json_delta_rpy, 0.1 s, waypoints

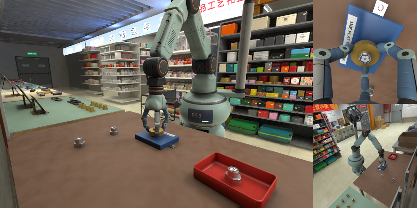R 443 -117 45, 0 0 -100, 85 -53 0, 51, tips 0 -33 146, 29 18 146, -29 17 146. Base. Camera 1007 132 280, -90 -39 -20, -40 92 -1

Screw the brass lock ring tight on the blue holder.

{"arm": {"position": {"x": -0.7, "y": 0.0, "z": 1.1}, "rotation": {"roll": 0.1, "pitch": 0.0, "yaw": -40.0}, "grip": 0.25, "thumb": {"thumb_x": 0.0, "thumb_y": 24.8, "thumb_z": -10.0}, "index": {"index_x": -31.0, "index_y": -17.1, "index_z": -16.0}, "middle": {"middle_x": 31.1, "middle_y": -17.0, "middle_z": -16.0}}, "base": {"forward": -0.6, "left": -0.3, "turn_left": 0.0}}
